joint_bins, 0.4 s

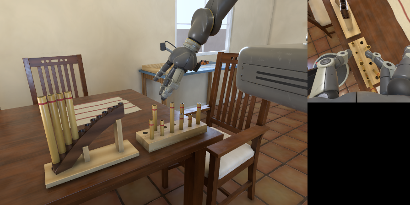R joints 40 44 52 130 -17 13 24, 488 184 216, 12 51 -85, 97 -23 0, 38, tips 0 -32 176, 30 125 157, 0 29 178, -30 124 157. Torso joints 866. Camera -145 426 402, 90 -28 -32, -31 -95 -3

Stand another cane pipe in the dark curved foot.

142 134 123 129 125 126 119 63 128 128 128 128 128 129 128 128 128 128 128 128 128
